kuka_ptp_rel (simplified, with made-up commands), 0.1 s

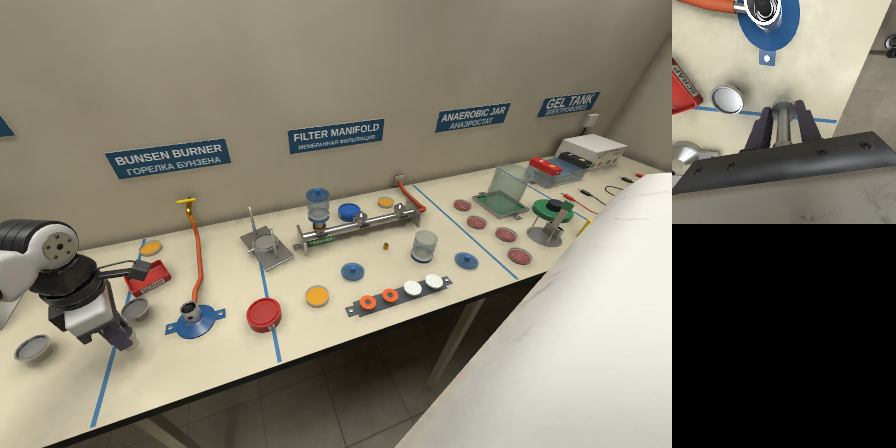R joints -70 105 88 113 76 86 -134, 681 92 68, 0 0 -100, -100 -2 0, 32. Torso joints 582. Base. Camera 237 -53 535, 61 -48 -63, -62 -78 0

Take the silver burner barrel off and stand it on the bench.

PTP_REL {A1 0.06, A2 -0.59, A3 0.52, A4 0.05, A5 0.75, A6 -0.26, A7 -0.05}
GRIP(21.8)
